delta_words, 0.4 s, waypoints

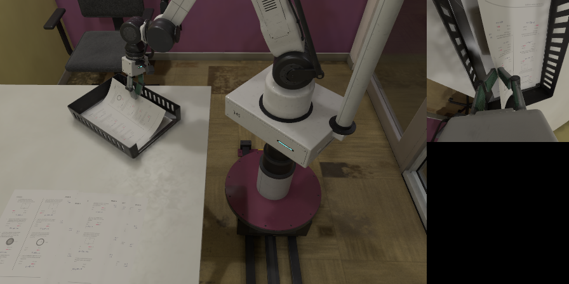R -309 799 943, -15 97 -18, -60 -23 -76, 3. Base. Camera 1623, -1 75 66, 100 2 0

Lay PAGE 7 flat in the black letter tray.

R right 3 down 10 away 3 tipnear 1 tipleft 1 close 2 B500500500
